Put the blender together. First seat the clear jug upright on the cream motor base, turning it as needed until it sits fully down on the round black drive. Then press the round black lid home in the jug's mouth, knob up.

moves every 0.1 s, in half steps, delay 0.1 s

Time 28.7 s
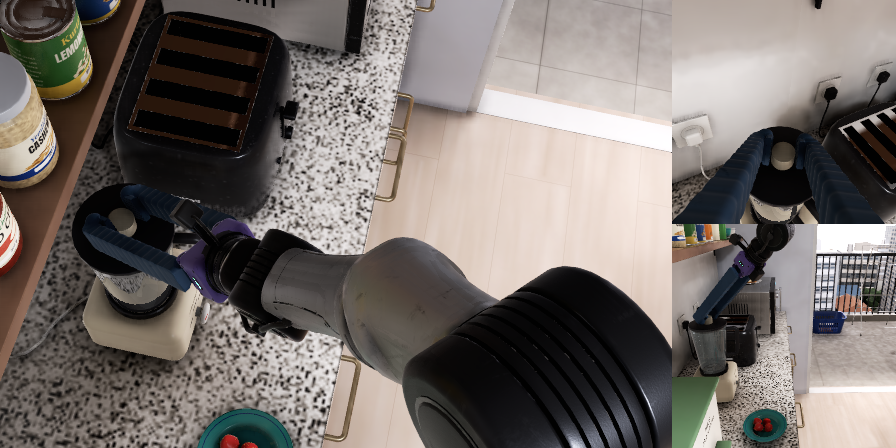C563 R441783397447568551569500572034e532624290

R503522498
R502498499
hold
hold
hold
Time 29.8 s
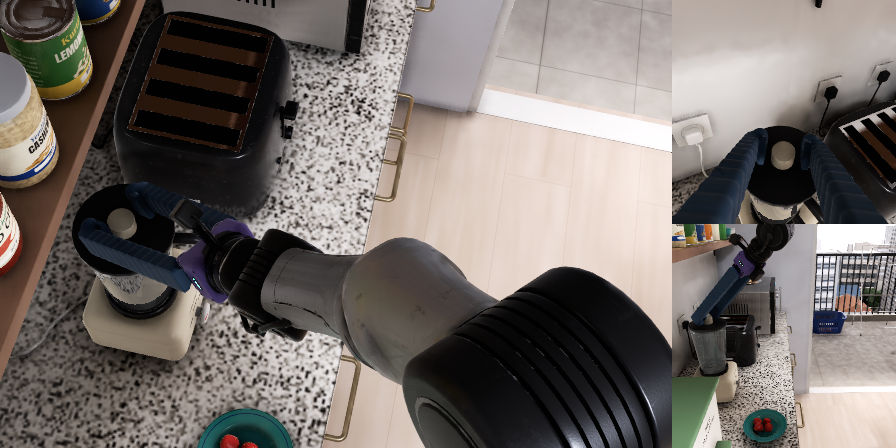C563 R441783396448569550569500572050e532624290

R503494498
R507490496
R514482489500500500507
R523472480
R533464469500500500511
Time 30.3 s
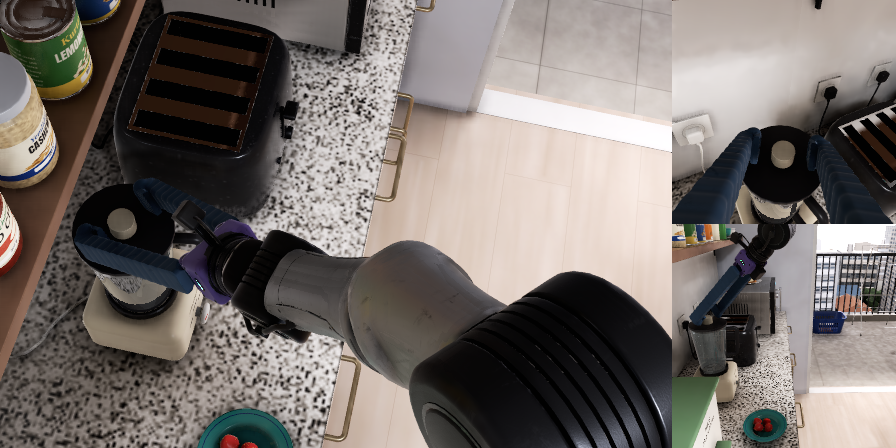C563 R442782395448569551569500572071e533623288

R542458459
R551456450500500500504
R559454443
R559458443499500498503
R553464449
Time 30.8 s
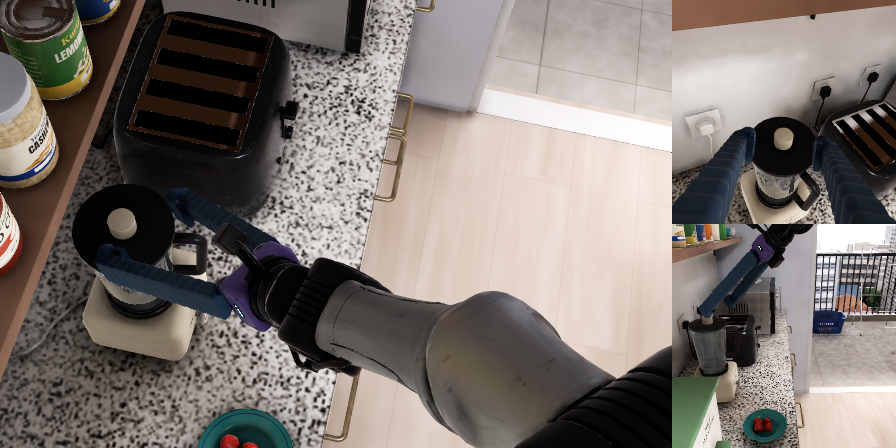C563 R454771384447568551569500572086e545614274

R541472460
R528482473
R515490483
R506494494
R502498499
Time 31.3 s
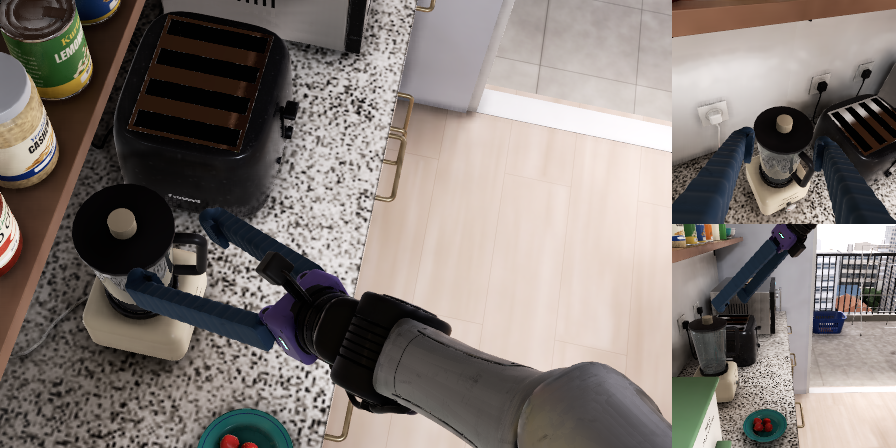C563 R464765374448568551570500572089e554609261

hold
hold
hold
hold
hold
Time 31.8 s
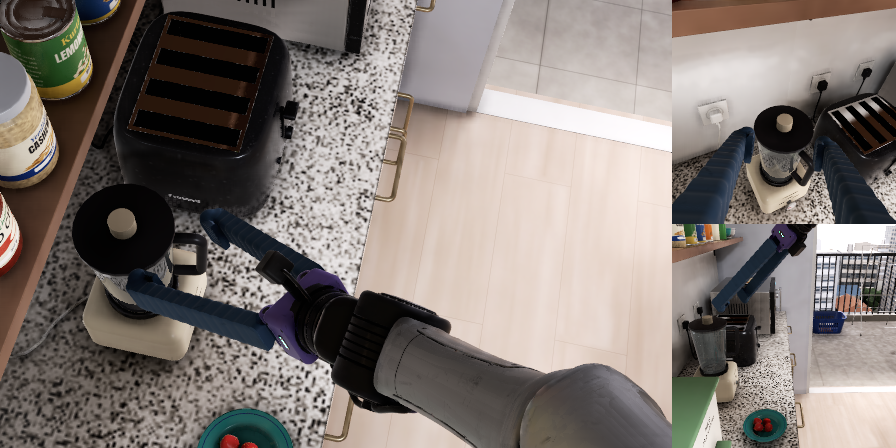C563 R464765374448569551570500572089e554609261

hold
hold
hold
hold
hold
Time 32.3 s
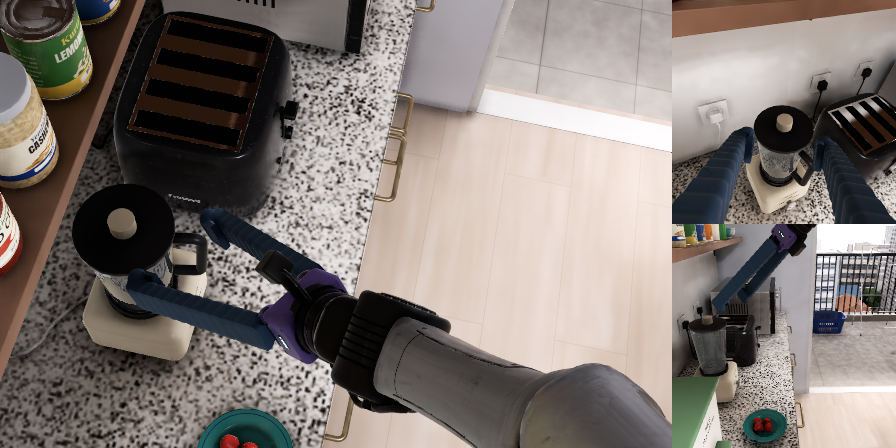C563 R464765374448569551570500572089e554609261

done
